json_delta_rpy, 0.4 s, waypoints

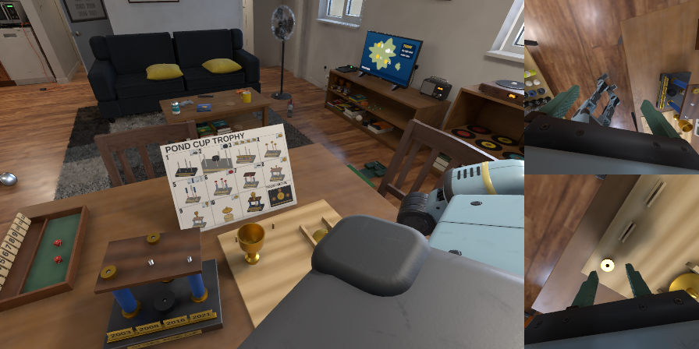R 153 -557 822, 0 1 -100, 89 45 0, 49. L 297 261 1200, 0 1 -100, 64 -77 -1, 110. Base. Head -46 37. Camera 124 -63 1414, 56 -57 -60, -72 -70 0

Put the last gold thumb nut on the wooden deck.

{"right": {"position": {"x": -7.7, "y": -7.1, "z": -17.5}, "rotation": {"roll": -0.3, "pitch": -0.1, "yaw": 0.0}}, "left": {"position": {"x": 0.6, "y": 0.0, "z": 0.3}, "rotation": {"roll": 0.0, "pitch": 0.1, "yaw": -0.9}}, "base": {"forward": -0.3, "left": -0.3, "turn_left": 0.0}}
